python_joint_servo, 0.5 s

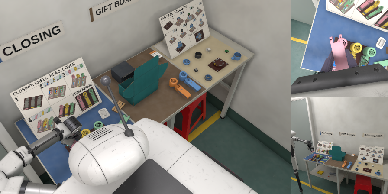R joints -51 107 96 137 -75 -70 65, 640 -105 146, 37 -4 -93, 37 -91 19, 37. Torso joints 667. Base. Camera -90 165 1283, 44 -48 -76, -73 -68 1
arm.servo_j([-0.891, 1.862, 1.668, 2.382, -1.318, -1.229, 1.141])
arm.gripper.move(0.037)
torso.move(0.667)
base.move(0.000, 0.000, 0.000)

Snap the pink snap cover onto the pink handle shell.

arm.servo_j([-0.784, 1.828, 1.932, 2.497, -1.032, -1.190, 1.381])
arm.gripper.move(0.000)
